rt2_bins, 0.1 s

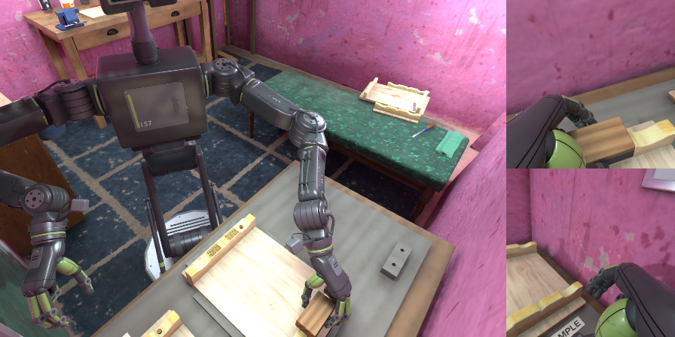R 562 -242 179, 41 30 -86, 83 -50 23, 56, tips 15 11 124, 23 82 125, 7 82 126, -10 40 66, -22 39 60. L 712 245 97, 25 -38 -89, -84 -54 -1, 44, tips 15 -16 124, 24 -74 125, 6 -75 125, -10 -43 56, -22 -42 51. Base. Camera 910 17 797, -68 24 -69, 32 95 1

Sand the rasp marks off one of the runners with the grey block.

0 128 127 128 128 128 128 106 128 128 128 128 128 128 128 128 128 128 128 128 128 128 128 128 127 128 128 128 128 176 128 128 128 128 128 128 128 128 128 128 128 128 128 128 128 128 128 128
